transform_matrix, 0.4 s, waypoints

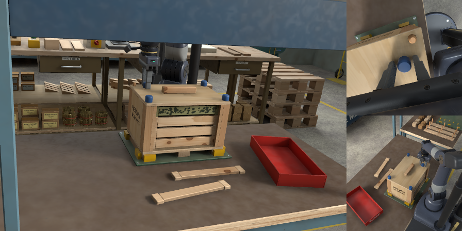R 283 -207 239, 0 0 -100, -100 0 0, 37. Base. Camera 1649 -642 635, -87 36 -34, 35 93 10
matrix: 0.004 -1.000 0.004 0.283 -1.000 -0.004 -0.001 -0.207 0.001 -0.004 -1.000 0.239; gripper: 0.037
base: 0.000 0.000 0.000

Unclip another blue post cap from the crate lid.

matrix: 0.004 -1.000 0.003 0.302 -1.000 -0.004 -0.001 -0.211 0.001 -0.003 -1.000 0.271; gripper: 0.046
